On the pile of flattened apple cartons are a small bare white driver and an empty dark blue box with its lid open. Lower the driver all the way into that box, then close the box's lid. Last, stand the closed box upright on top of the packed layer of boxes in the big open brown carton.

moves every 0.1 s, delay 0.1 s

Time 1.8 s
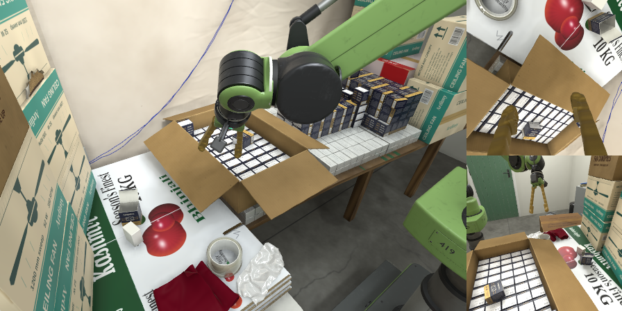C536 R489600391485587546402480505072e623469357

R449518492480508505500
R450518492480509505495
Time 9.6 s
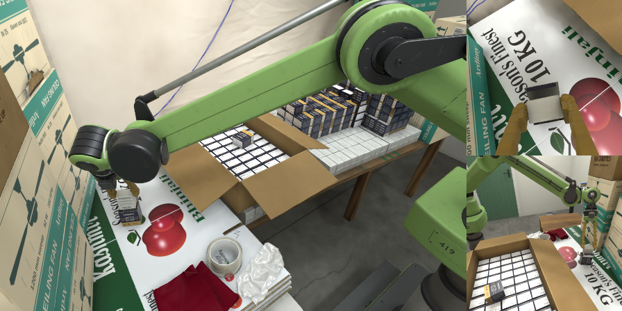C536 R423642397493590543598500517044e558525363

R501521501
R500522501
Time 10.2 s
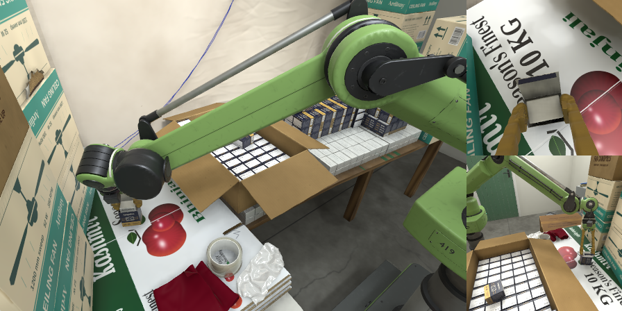C536 R423654397493590543598500517044e555531363

hold
R500499501500500500510
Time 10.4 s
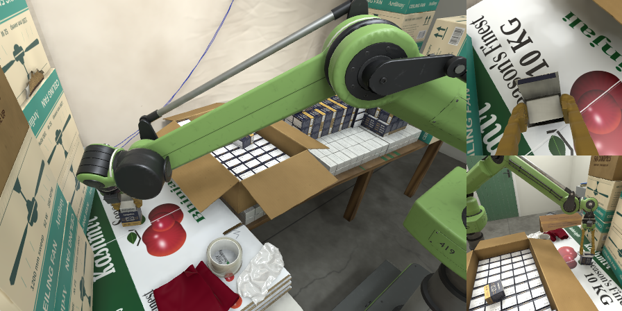C536 R423654397493590543598500517044e555531363

R500499501500500500508
hold
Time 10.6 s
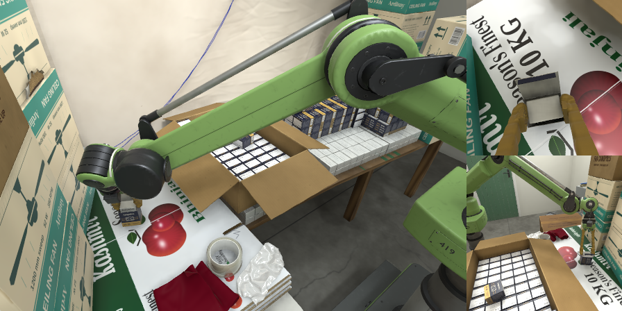C536 R423654397493590543598500517044e555531363

hold
hold
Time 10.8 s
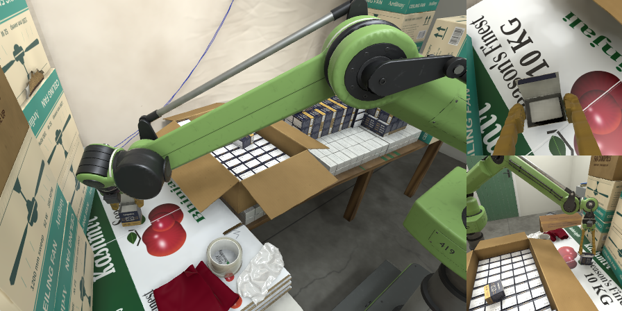C536 R423654397493590543598500517053e555531363

hold
hold
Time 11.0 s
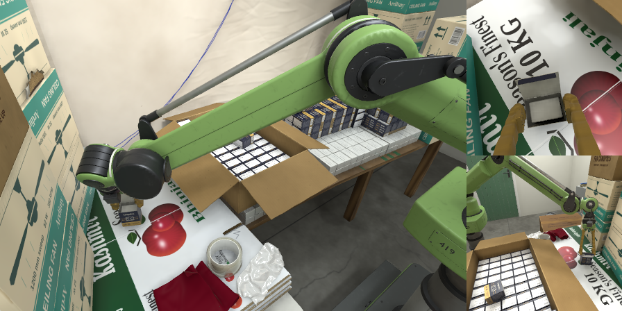C536 R423654397493590543598500517052e555531363

hold
R501485501498500500489
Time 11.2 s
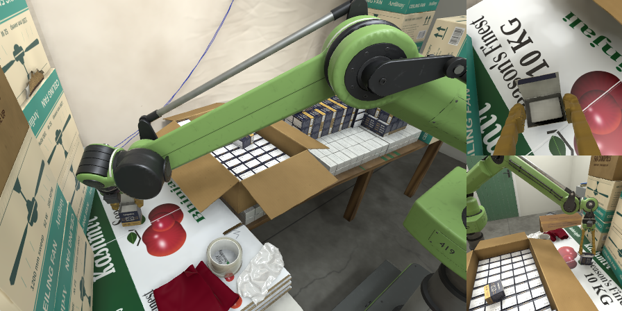C536 R423654397493590543598500517052e555531363

R501471503497501500477
R500467512496501500500
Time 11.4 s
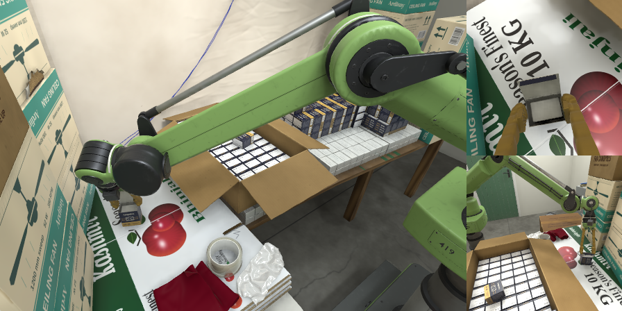C536 R423650397493591542599500517045e556530363

R497475520495500499477
R496487529494500499500
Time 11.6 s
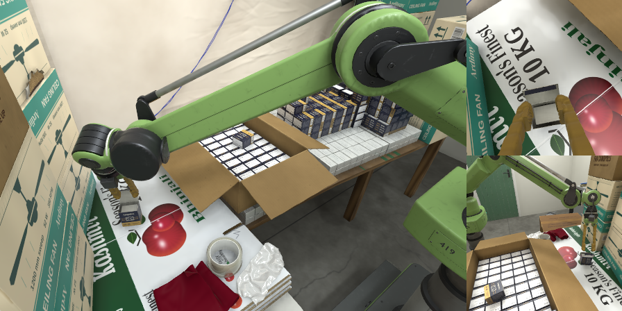C536 R423645399493592540599500516032e557527365

R496500532495500500491
R496514527495500500500
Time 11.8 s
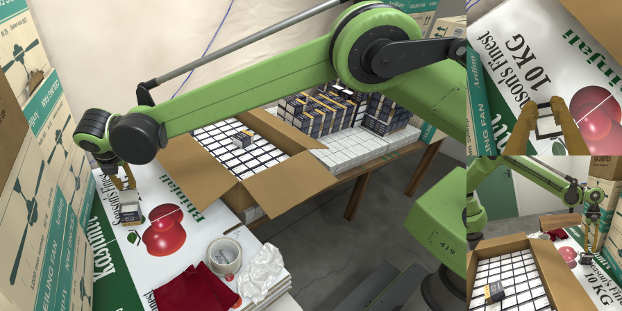C536 R422642406495594535599500516016e558527368

R498522517496500500500
R499524509497500500500
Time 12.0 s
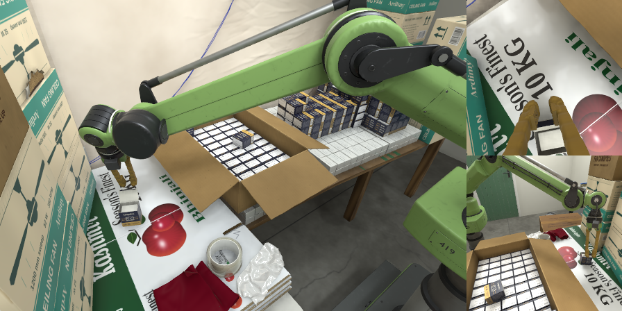C536 R421645411495595531599500516014e557530372

R500520503498500500500
R502508496
